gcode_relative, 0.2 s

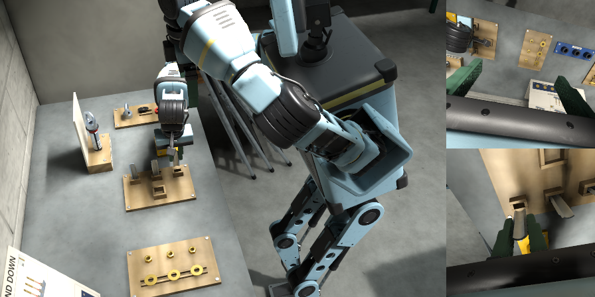R 448 -113 103, 1 -18 -98, 100 0 1, 20. L 415 121 515, 0 -1 -100, 0 100 -1, 110. Base. Camera 522 1000 1109, -15 -73 -66, -97 22 -3

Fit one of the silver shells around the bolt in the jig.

T1 G91 G1 X-10.5 Y-25.9 Z18.6 A1.4 B-0.1 C-4.2 S14.1
